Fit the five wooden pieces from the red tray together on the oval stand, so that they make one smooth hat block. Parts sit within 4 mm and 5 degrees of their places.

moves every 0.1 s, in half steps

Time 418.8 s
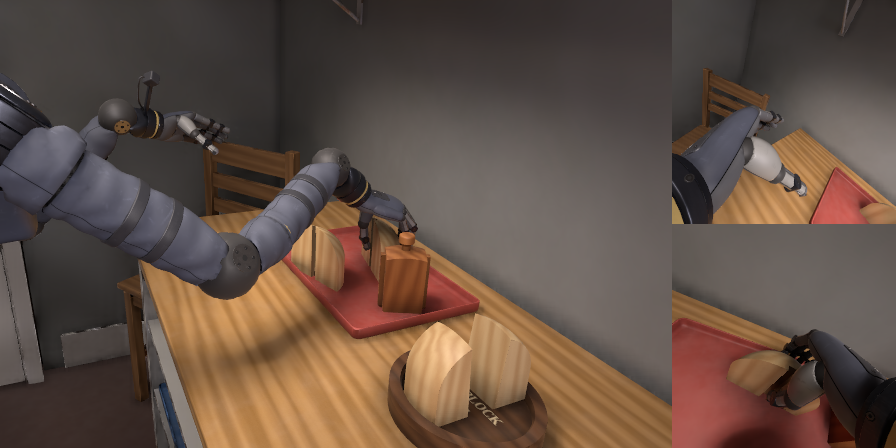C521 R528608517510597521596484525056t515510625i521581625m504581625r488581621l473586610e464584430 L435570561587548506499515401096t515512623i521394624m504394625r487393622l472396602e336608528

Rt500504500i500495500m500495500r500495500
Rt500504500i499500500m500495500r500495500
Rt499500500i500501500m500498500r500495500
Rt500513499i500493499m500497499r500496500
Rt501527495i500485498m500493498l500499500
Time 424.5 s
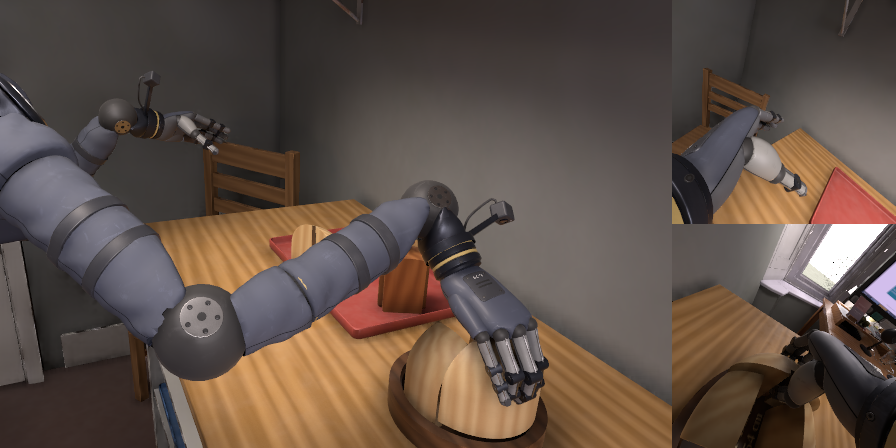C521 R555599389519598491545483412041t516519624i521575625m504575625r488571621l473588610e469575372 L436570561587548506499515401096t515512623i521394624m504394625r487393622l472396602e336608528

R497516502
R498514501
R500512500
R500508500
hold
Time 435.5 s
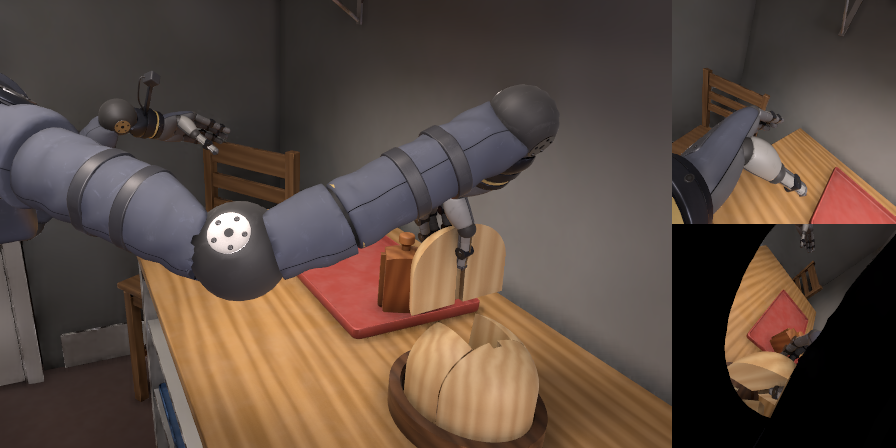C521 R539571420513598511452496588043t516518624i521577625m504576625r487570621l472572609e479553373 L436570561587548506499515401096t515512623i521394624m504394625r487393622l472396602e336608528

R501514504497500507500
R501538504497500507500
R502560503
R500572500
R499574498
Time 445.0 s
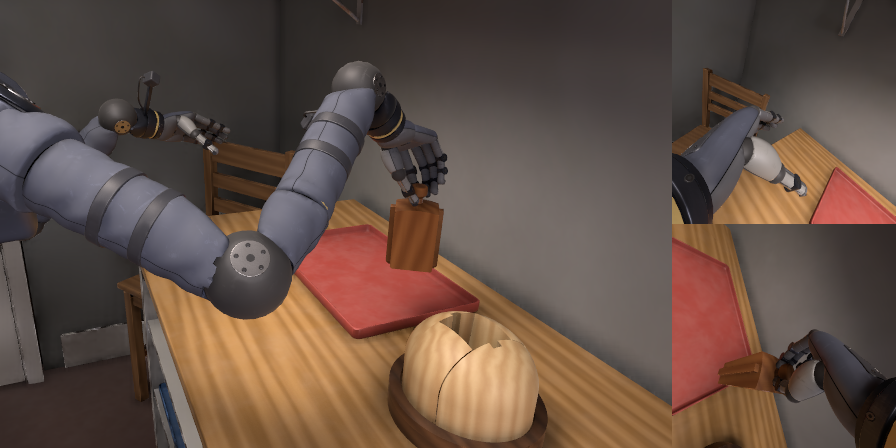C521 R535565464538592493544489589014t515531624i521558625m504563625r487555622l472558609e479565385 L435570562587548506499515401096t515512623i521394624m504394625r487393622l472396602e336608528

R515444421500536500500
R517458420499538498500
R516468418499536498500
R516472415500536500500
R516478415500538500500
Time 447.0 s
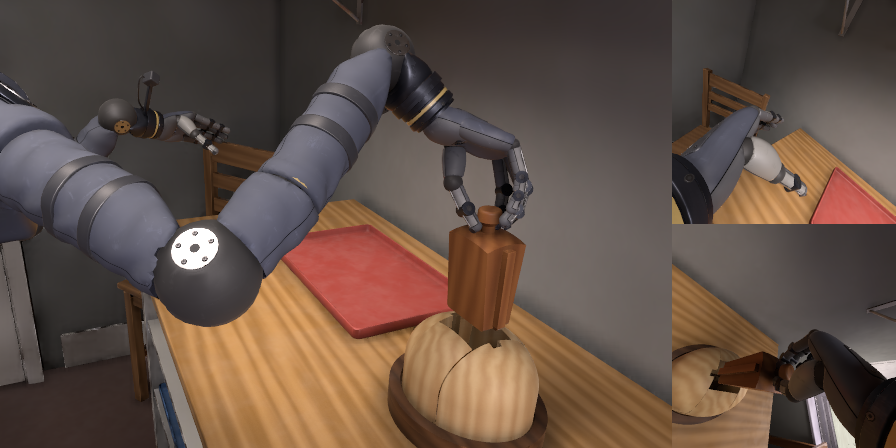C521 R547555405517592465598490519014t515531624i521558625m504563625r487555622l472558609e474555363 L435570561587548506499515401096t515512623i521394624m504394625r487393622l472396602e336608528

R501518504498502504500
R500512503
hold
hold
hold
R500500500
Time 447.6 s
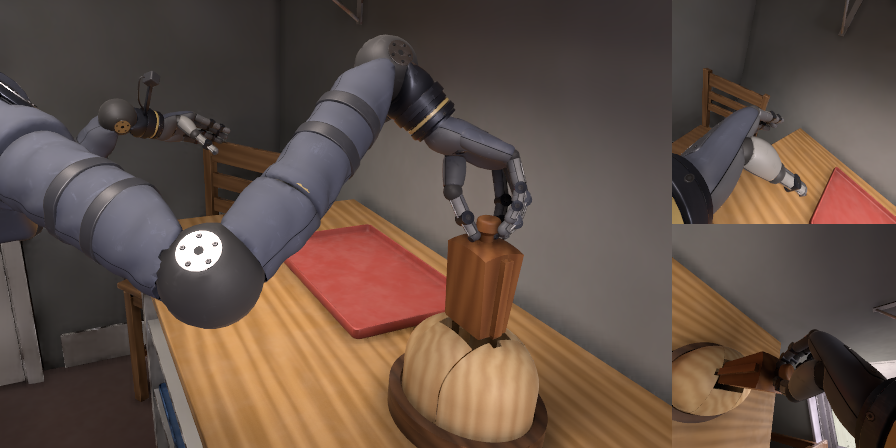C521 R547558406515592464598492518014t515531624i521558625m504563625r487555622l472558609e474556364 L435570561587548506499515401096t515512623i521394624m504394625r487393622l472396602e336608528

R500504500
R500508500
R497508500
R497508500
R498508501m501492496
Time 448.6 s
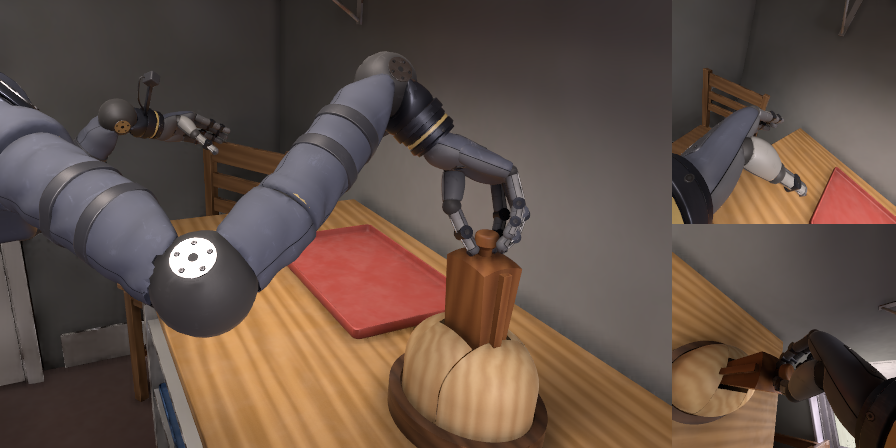C521 R547562406514592463598492518014t515531624i521558625m504563625r487555622l472558609e473557363 L435570561587548506499515401096t515512623i521394624m504394625r487393622l472396602e336608528

R498498501500500500500
hold
hold
hold
R500516500
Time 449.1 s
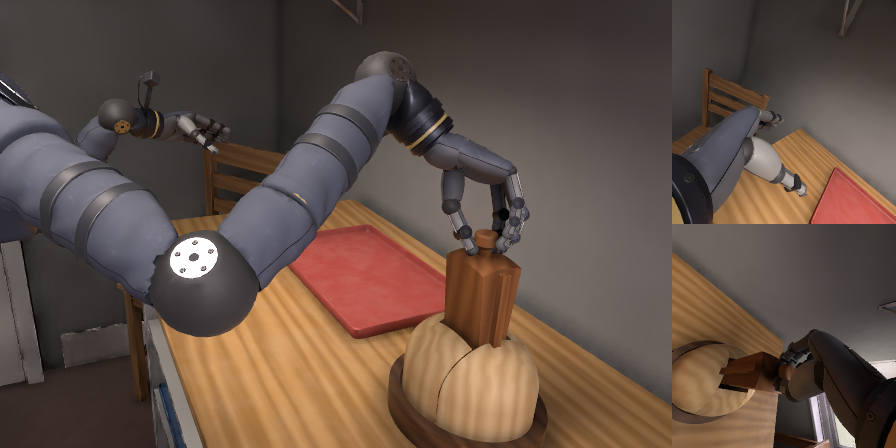C521 R547562406514592463598492518014t515531624i521558625m504563625r487555622l472558609e473557363 L435570561587548506499515401096t515512623i521394624m504394625r487393622l472396602e336608528

R500536500
R500552500
R500560500501500502500
R498566501e485508481
R498564501e484512484
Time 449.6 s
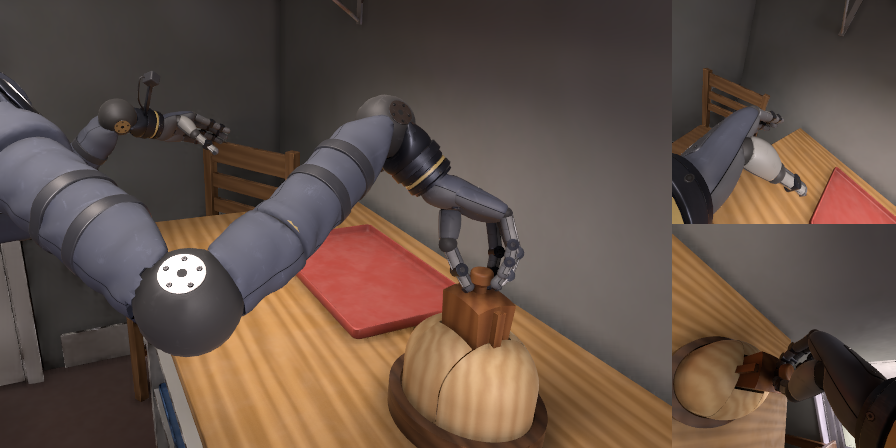C521 R547575406513592464598493518014t515531624i521558625m504563625r487555622l472558609e470560359 L435570561587548506499515401096t515512623i521394624m504394625r487393622l472396602e336608528

R497548500e488512489
R500534500
R500522500
R498516501
R498508501
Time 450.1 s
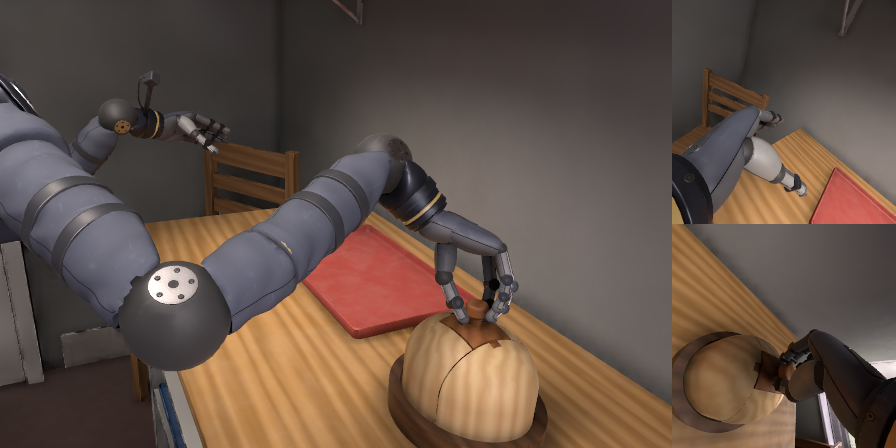C521 R547586406513592464598493518014t515531624i521558625m504563625r487555622l472558609e468563358 L435570561587548506499515401096t515512623i521394624m504394625r487393622l472396602e336608528

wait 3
R500500500t501507498i500496499m500496498
R500498500t501500500i501500500m500499500
R500496500t500498500i500502500m500501500r500502500l500502500
R500496500t500498500i500503500m500503500r500503500l500503500
R500494500t499497500i499504500m500504500r500505500l500505500
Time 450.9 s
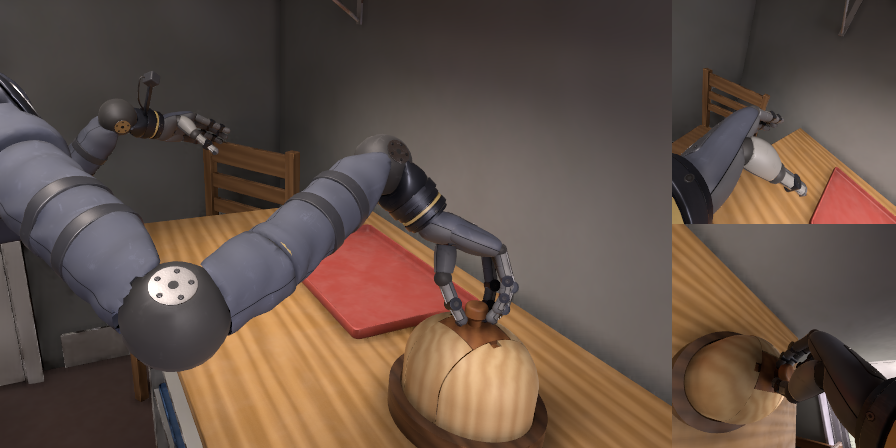C521 R547586406513592464598493518019t515528624i521560625m504565625r487557622l472559609e468563358 L435570561587548506499515401096t515512623i521394624m504394625r487393622l472396602e336608528

R497492500t500493500i500512500m500508500r500512500l501509500
R497494500t500490500i500515500l500512500
R500492500t500493500r500510500l500510500
R500480500t500498500i500504500r500507500l500508500
R500466497i500499500
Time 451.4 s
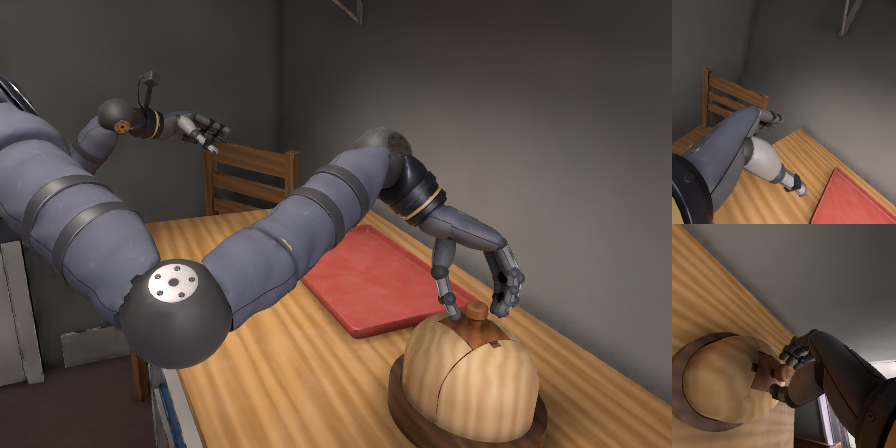C521 R547584406513592464598493518040t515519624i521575625m504573625r487571622l473574609e468562358 L435570561587548506499515401096t515512623i521394624m504394625r487393622l472396602e336608528

R507446485
R516436467
R528448439
R539468419
R543478409
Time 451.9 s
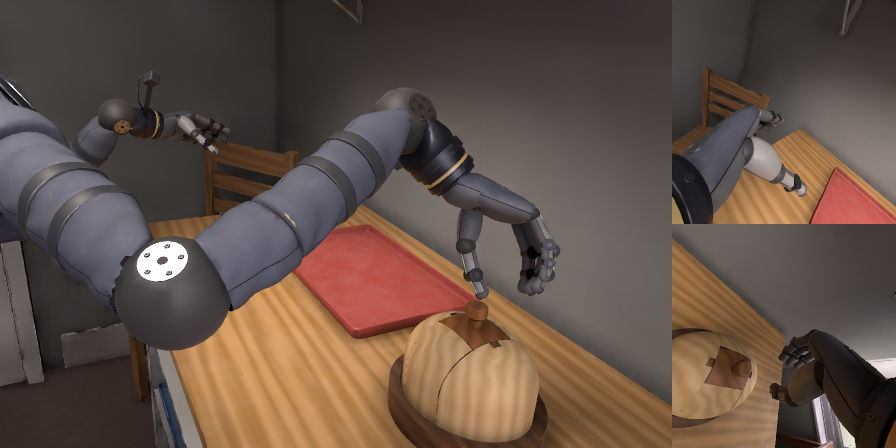C521 R553571394513592464598493518038t515520624i521574625m504573625r487574622l473576609e468555354 L435570561587548506499515401096t515512623i521394624m504394625r487393622l472396602e336608528

R543478409
R540476414
R538478422
R531484439
R520490459
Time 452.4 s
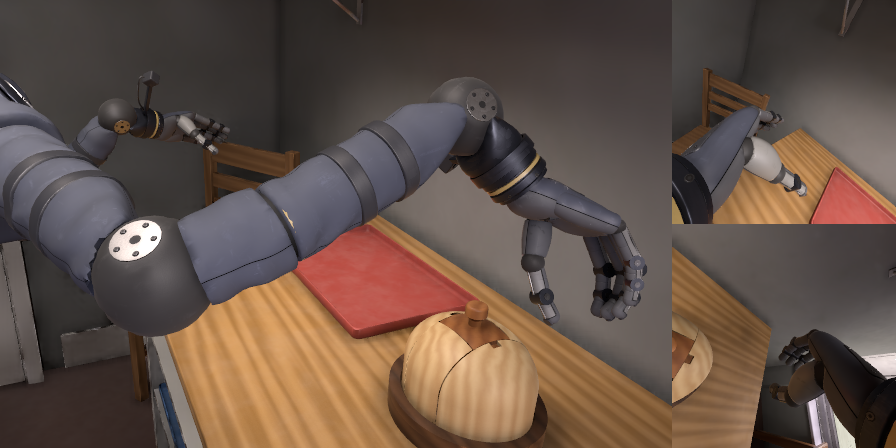C521 R563566372513592464598493518038t515520624i521574625m504573625r487574622l473576609e467549350 L435570561587548506499515401096t515512623i521394624m504394625r487393622l472396602e336608528

R510494479
hold
hold
hold
hold
hold
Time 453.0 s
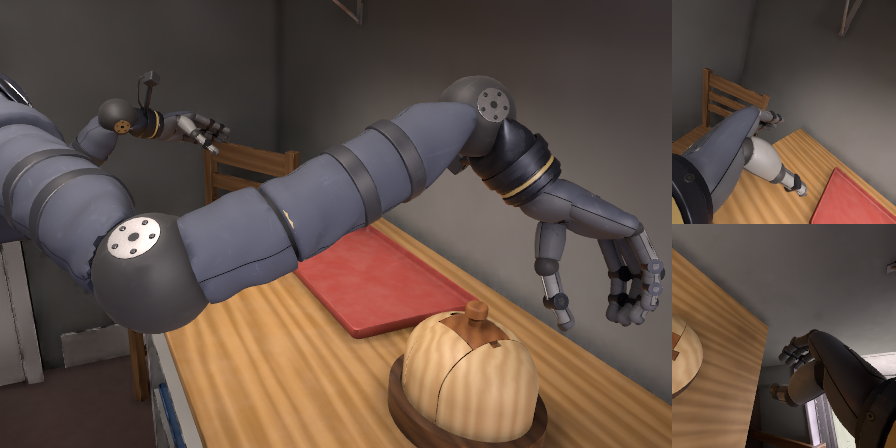C521 R565565370513592464598493518038t515520624i521574625m504573625r487574622l473576609e467549350 L435570561587548506499515401096t515512623i521394624m504394625r487393622l472396602e336608528

hold
R500502500
hold
hold
hold
hold
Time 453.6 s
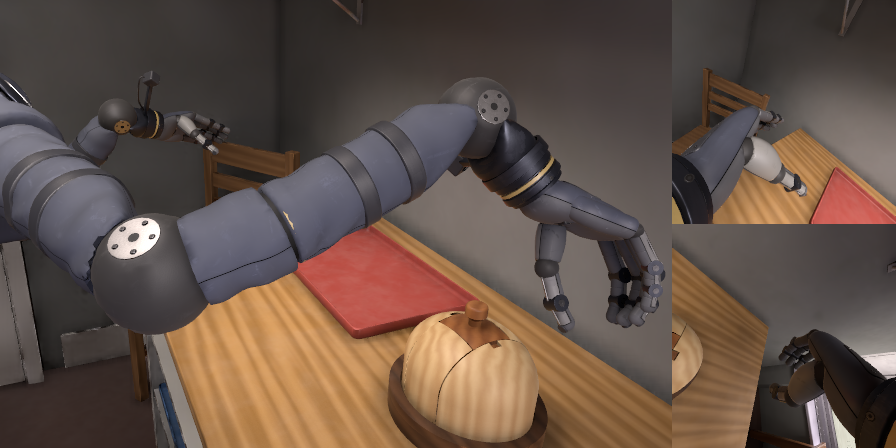C521 R565565370513592464598493518038t515520624i521574625m504573625r487574622l473576609e467549350 L435570561587548506499515401096t515512623i521394624m504394625r487393622l472396602e336608528

hold
hold
hold
hold
hold
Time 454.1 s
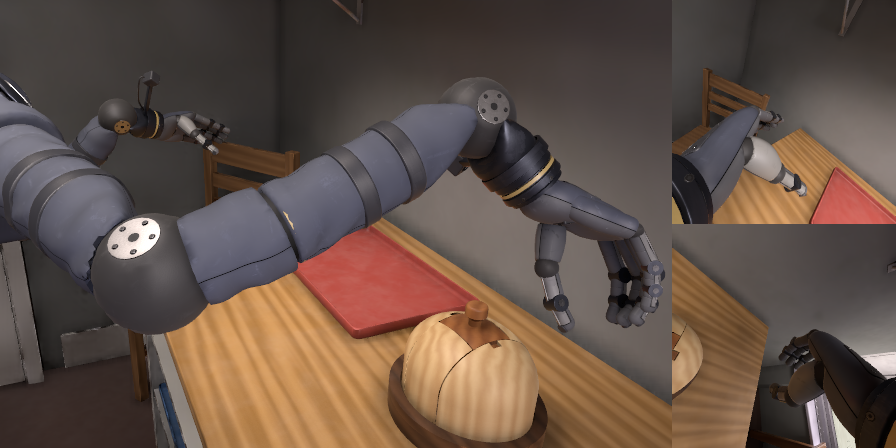C521 R565565370513592464598493518038t515520624i521574625m504573625r487574622l473576609e467549350 L435570561587548506499515401096t515512623i521394624m504394625r487393622l472396602e336608528

done
